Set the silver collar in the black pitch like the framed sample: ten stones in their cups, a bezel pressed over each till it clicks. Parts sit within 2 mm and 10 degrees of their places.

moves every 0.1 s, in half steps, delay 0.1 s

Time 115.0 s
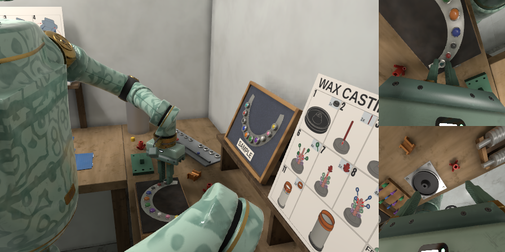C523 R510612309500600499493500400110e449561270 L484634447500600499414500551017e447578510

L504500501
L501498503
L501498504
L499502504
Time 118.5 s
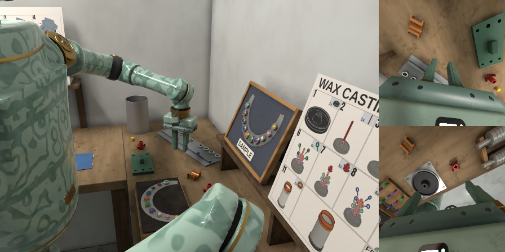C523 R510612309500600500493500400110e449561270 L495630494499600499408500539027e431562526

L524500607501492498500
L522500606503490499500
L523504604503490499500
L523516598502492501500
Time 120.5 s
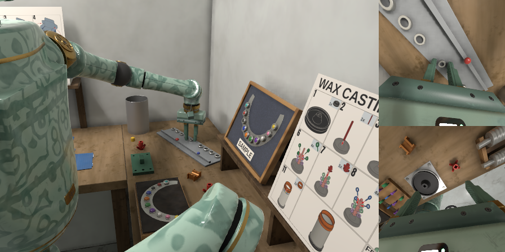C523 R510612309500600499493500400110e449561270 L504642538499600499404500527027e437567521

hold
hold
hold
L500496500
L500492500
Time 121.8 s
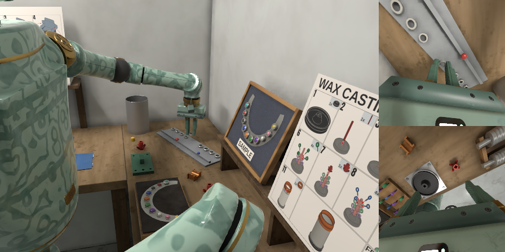C523 R510612309500600499493499400110e449561270 L504636538499600499404500527017e435564523

L492468466500504500500
L482470439500506500500
L475480416500510500500
L473492403500510500500
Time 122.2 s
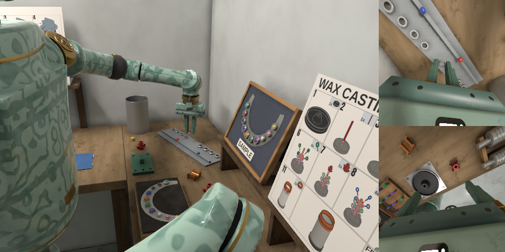C523 R510612309500600499493499400110e449561270 L503631530500600500405500530017e432561526

L472498398497510501500
L471500400497512501500
L471500400497512501500
L471502396497510501500
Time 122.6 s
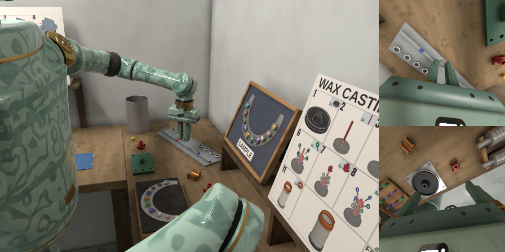C523 R510612309500600499493499400110e449561270 L497630509500600500407500538017e428560527

L471502396499510502500
L470500398499512502500
L472500398498512499500
L471500400498510499500
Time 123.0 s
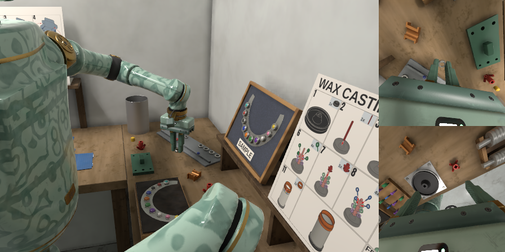C523 R510612309500600499493499400110e449561270 L491630486500600500411500546017e430563525

L471500400499510502500
L471500400499510502500
L473500401500510500500
L474500405500510500500
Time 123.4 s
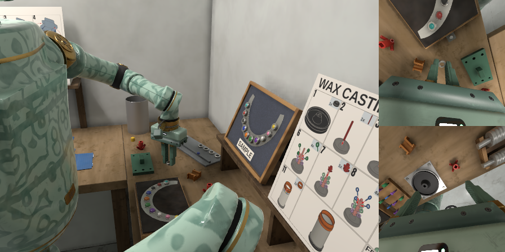C523 R510612309500600499493499400110e449561270 L485630464499600499415500552017e438570520

L475502414499510502500
L482508438497508501500
L488514460498504499500
L494510481
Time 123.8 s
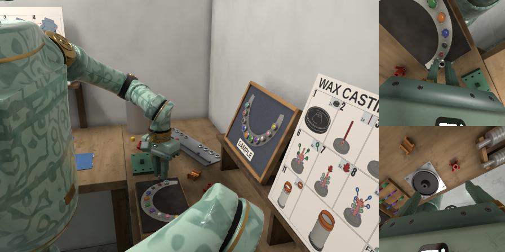C523 R510612309500600499493499400110e449561270 L480631446499600499419500558017e446577511

hold
hold
hold
hold
L498504499
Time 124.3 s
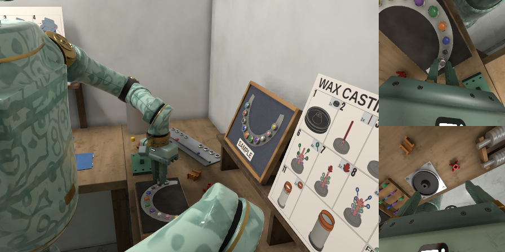C523 R510612309500600499493500400110e449561270 L479632444500600499419500559017e447579509

L498510499
L500510500
L500508500
L501506503
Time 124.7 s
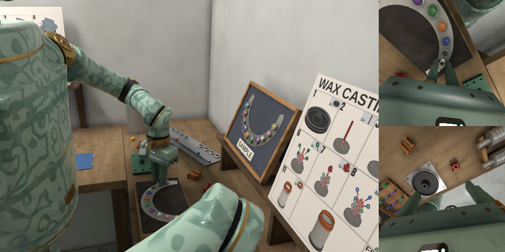C523 R510612309500600499493500400110e449561270 L479634444499600499419500559017e447579509

hold
L499500504
L497500503
L497500501
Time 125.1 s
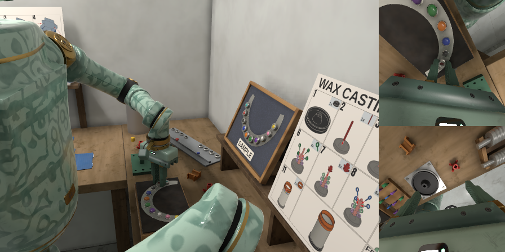C523 R510612309500600500493500400110e449561270 L479635444499600499419500559017e446580509

L496500499
L499498497
L501498496
L503500499
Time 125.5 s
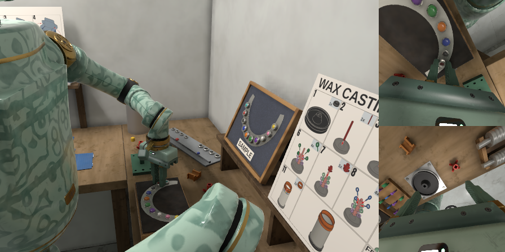C523 R510612309500600499493499400110e449561270 L479635443500600499419500559017e446580509

L504500501
L503498503
L501498504
L499502502
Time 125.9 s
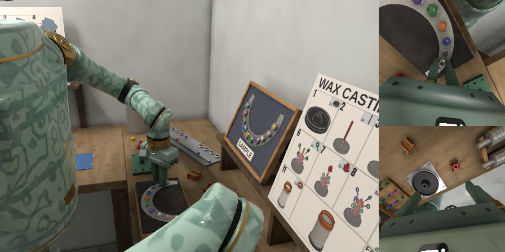C523 R510612309500600500493500400110e449561270 L479635444499600499419500559017e446580509

L500504500
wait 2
L500504500
L498508499
L498510499
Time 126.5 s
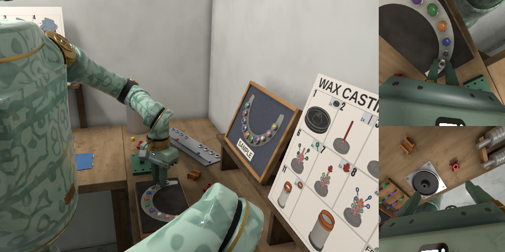C523 R510612309500600500493500400110e449561270 L479635444500600499419500559017e446580509

L498514499
hold
hold
L500504500
L500496500
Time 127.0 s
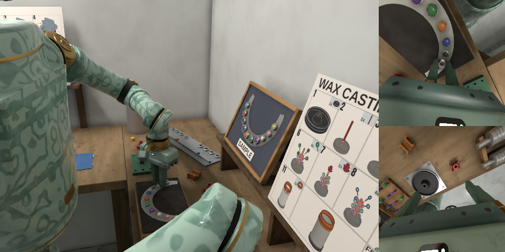C523 R510612309500600500493500400110e449561270 L479635443500600499419500559017e446580509

L500494500
hold
hold
hold
L500494500500500500510
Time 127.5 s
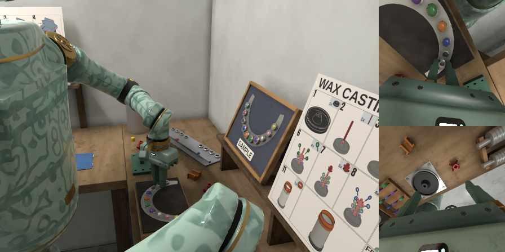C523 R510612309500600499493500400110e449561270 L479635443499600499419500559017e446580509

L500494500500500500506
hold
hold
hold
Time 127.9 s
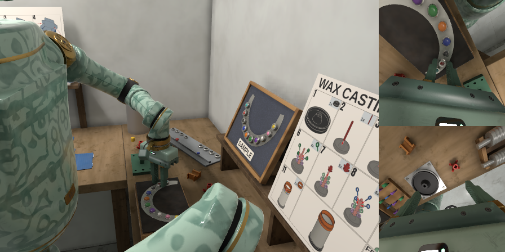C523 R510612309500600499493500400110e449561270 L479635443499600499419500559023e446580509

L498492499
L499482504
L505476529500498500500
L511478558500494500504
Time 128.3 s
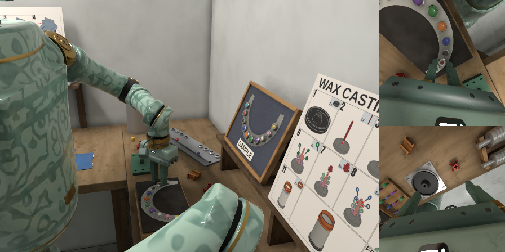C523 R510612309500600500493500400110e449561270 L479633444499600499419500559023e447579509

L517486583500492500500
L520496599500490500500
L521500605500490500500
L521498605502490501500
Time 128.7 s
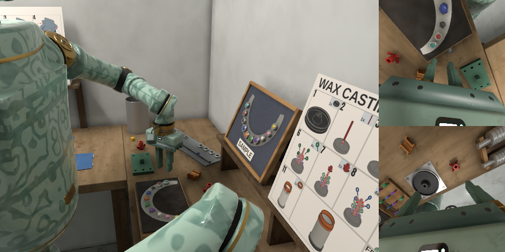C523 R510612309500600500493500400110e449561270 L483630461499600499416500554027e439571519

L521498605502490501500
L522500606500490500500
L522500608501490498500
L520498607501488498500
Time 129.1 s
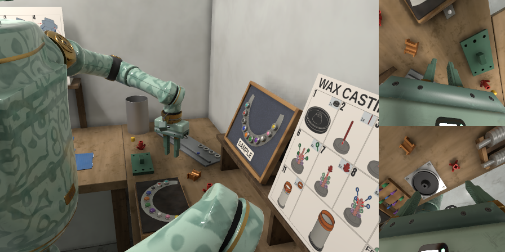C523 R510612309500600500493500400110e449561270 L487630484499600499412500547027e430562526

L521498605500488500500
L521498605500490500500
L522498606503490499500
L521500604503490499500
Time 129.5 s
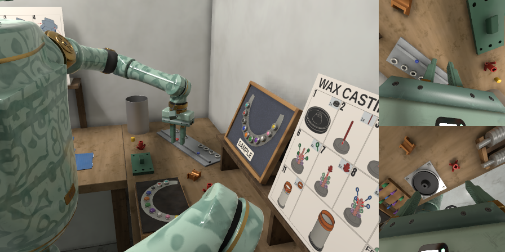C523 R510612309500600500493500400110e449561270 L492630508499600498408500540027e425556529

L521502604500490500500
L521504604500490500500
L519516597503490499500
L517526583503490499500
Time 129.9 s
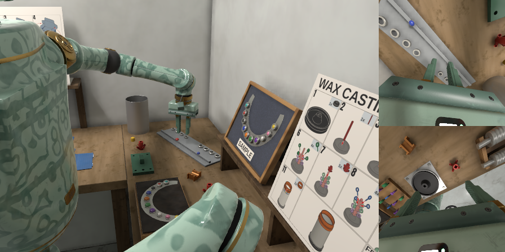C523 R510612309500600500493500400110e449561270 L497630531499600498405500532027e427557528

L511532556
L505532529
L503520509503498499500
hold
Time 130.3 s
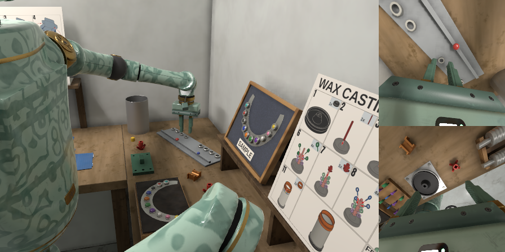C523 R510612309500600499493499400110e449561270 L499637545499600498404500528027e432563525

hold
L500500500
hold
hold
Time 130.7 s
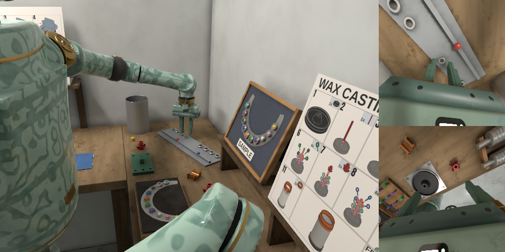C523 R510612309500600499493500400110e449561270 L499638545500600499404500527027e433563525

hold
hold
hold
L501498498
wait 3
L500508500
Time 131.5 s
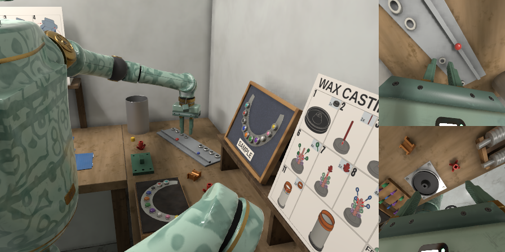C523 R510612309500600499493500400110e449561270 L500638545500600499404500527027e433563524

L498516499
L498520499
L498516499
L498510499
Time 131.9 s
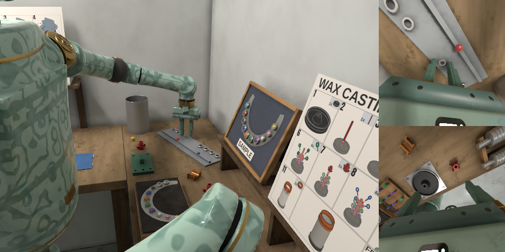C523 R510612309500600499493500400110e449561270 L500641545500600499404500527027e433565524

L499504502
hold
L500500500
L499500497500500500473
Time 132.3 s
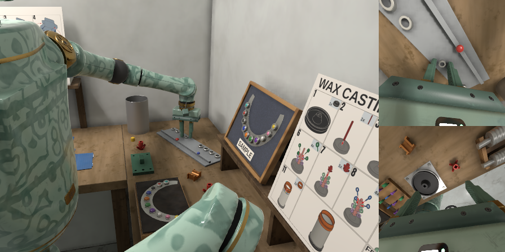C523 R510612309500600499493500400110e449561270 L499642545500600499404500527027e434565523

hold
hold
hold
L499498502
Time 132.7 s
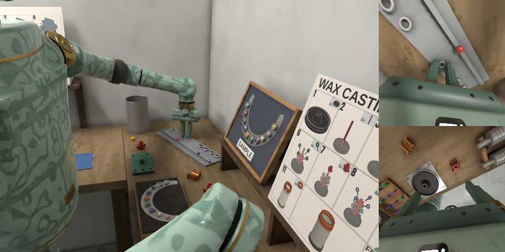C523 R510612309500600499493500400110e449561270 L499642544500600499404500527017e434565523

L499492502
L500486500
L500472500
L500462500
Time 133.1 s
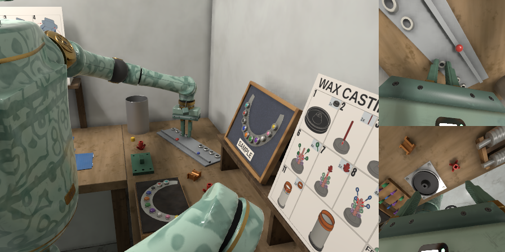C523 R510612309500600499493499400110e449561270 L500640545500600499404500527017e433565524

L498472499
hold
hold
hold
L499482485
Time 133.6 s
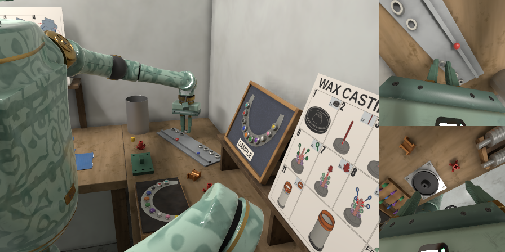C523 R510612309500600499493499400110e449561270 L499636545500600499404500527017e432562525

L492466466500502500500
L484470440
L479482415
L475492402499502502500
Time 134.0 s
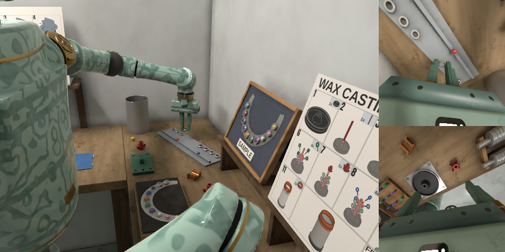C523 R510612309500600499493499400110e449561270 L498631537500600500404500528017e428558527

L474498399497504501500
L474500397
L474500397497502501500
L474500399
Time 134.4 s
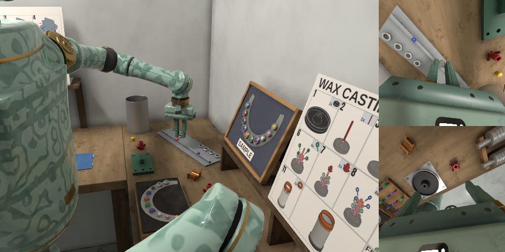C523 R510612309500600499493499400110e449561270 L493630515500600500405500530017e424556529

L474502397499502502500
L475502395500504500500
L476500398
L476500398497502501500
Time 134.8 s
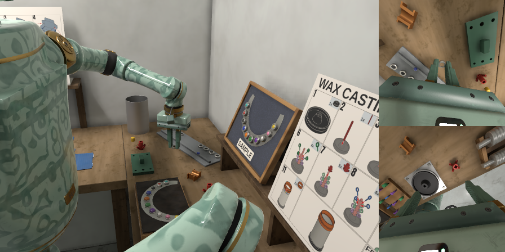C523 R510612309500600499493499400110e449561270 L488630493500600500405500532017e426559528

L476500400499502502500
L474500399500504500500
L474500399
L476500398
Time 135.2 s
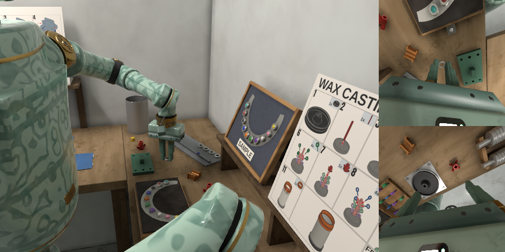C523 R510612309500600499493499400110e449561270 L482630470500600500406500534017e433567523

L476500400499502502500
L478500407
L479502415498502499500
L483508436498502499500
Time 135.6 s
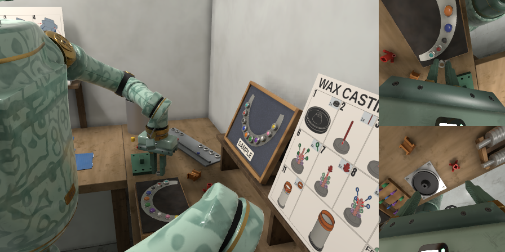C523 R510612309500600499493499400110e449561270 L478630449499600500406500535017e444576513

L490514461
L495510482
hold
hold
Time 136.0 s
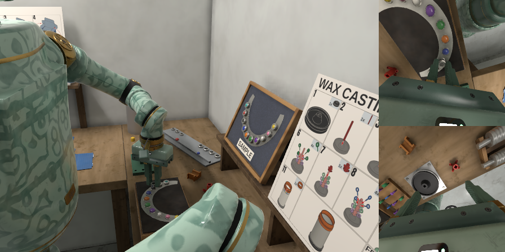C523 R510612309500600499493499400110e449561270 L475632439500600499407500536017e449580507

hold
hold
L497504501
L497510501
L499512502
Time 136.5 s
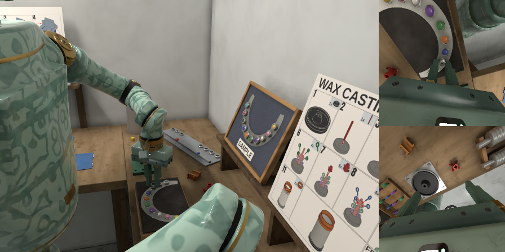C523 R510612309500600500493500400110e449561270 L475633439500600499407500536017e448581507

L500510500
L499506502
hold
hold
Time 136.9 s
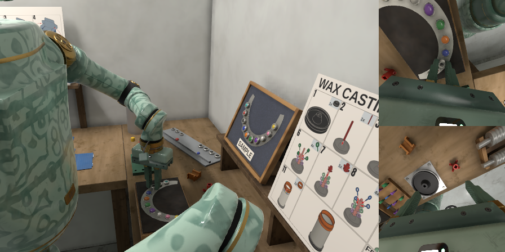C523 R510612309500600500493500400110e449561270 L475634439500600499407500536017e447581507

L496502501
hold
L497502497
hold
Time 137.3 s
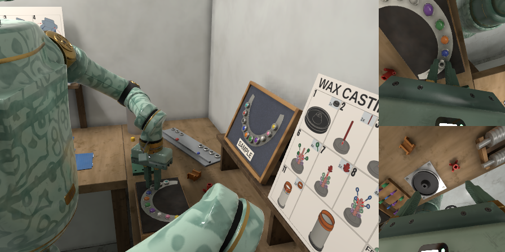C523 R510613309500600500493500400110e449561270 L475635439500600499407500536017e447582507

L501500498
L503500499
L504500501
L503498503
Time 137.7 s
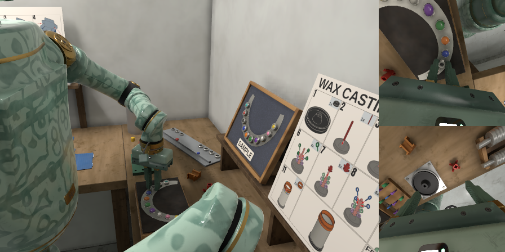C523 R510612309500600499493499400110e449561270 L475635439499600499407500536017e448582506

L501498504
L499502502
L500504500
hold
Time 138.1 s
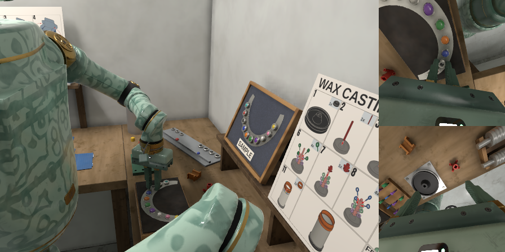C523 R510612309500600500493500400110e449561270 L475635439500600499407500536017e447582507

hold
L500506500
L500508500
L500512500
L500514500
hold
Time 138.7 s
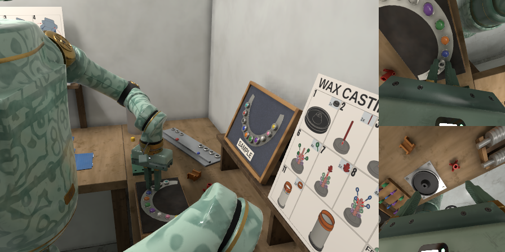C523 R510612309500600500493500400110e449561270 L475635439500600499407500536017e447582506

hold
L500504500
L500496500
hold
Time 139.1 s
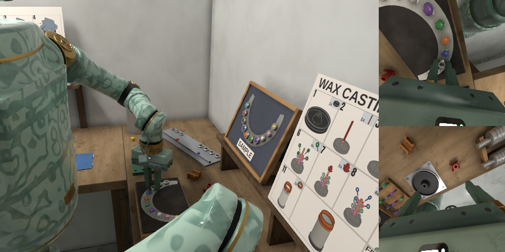C523 R510613309500600500493500400110e449562270 L475635439500600499407500536017e447582506

hold
hold
hold
L500494500500500500510
L500494500500502500506
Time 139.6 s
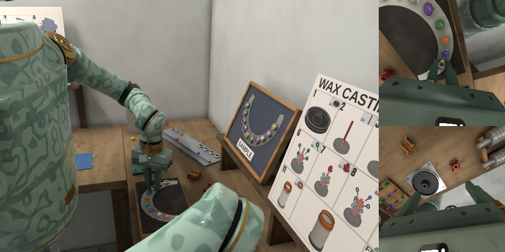C523 R510612309500600499493500400110e449561270 L475635439500600499407500536017e447582506

hold
hold
hold
L500492500
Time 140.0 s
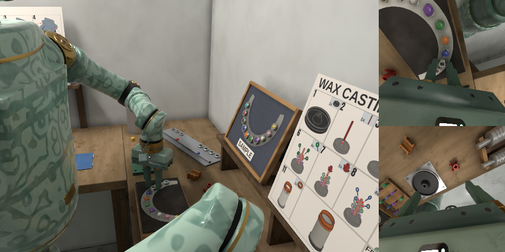C523 R510612309500600499493500400110e449561270 L475634439500600499407500536023e448581506

L501482504500498500500
L508478528500496500500
L517478552500492500508
L526486576500488500500
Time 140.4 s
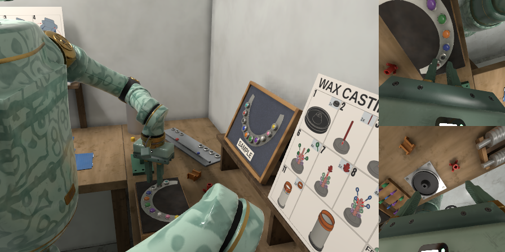C523 R510612309500600500493500400110e449561270 L476631443500600499406500534023e447579509

L536494591500486500500
L541500595500486500500
L544500592500486500500
L549500589502484501500
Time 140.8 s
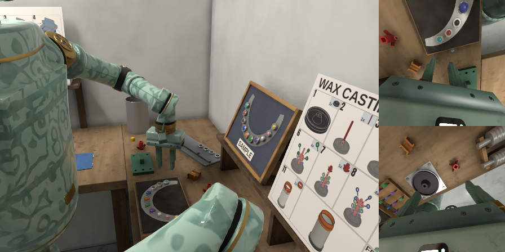C523 R510612309500600500493500400110e449561270 L484630462500600499403500524031e440571518

L553498589502484501500
L558498586501484498500
L561500583501484498500
L566500580501486498500
